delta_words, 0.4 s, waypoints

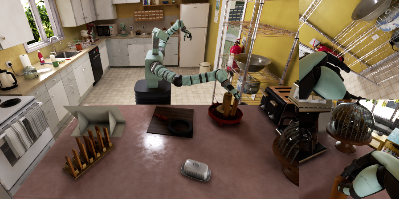R 570 628 1061, 48 87 9, 17 0 -99, 6, tips 14 30 104, 20 49 105, 6 47 105. L 404 422 2040, 0 100 0, -98 0 -21, 39, tips 13 -4 105, 13 -75 105, 5 -36 62. Base. Camera 879, -3 50 87, 100 5 0

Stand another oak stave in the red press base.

R right 12 down 5 away 13 tipaway 0 close 6t502514495i499493497m500493497 L away 2 tipaway 0 open 1t500500500i500500500m500500500 B500500500
